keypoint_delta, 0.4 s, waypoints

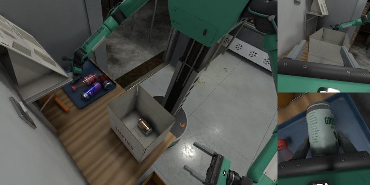R -427 838 746, -48 85 -23, -44 0 90, 76. L 250 560 141, -84 0 55, 55 0 84, 90. Base. Camera 1667, 7 79 60, 100 -9 0

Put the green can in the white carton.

R500500500498500505503500494 L500500500500500500500500500 B500500500
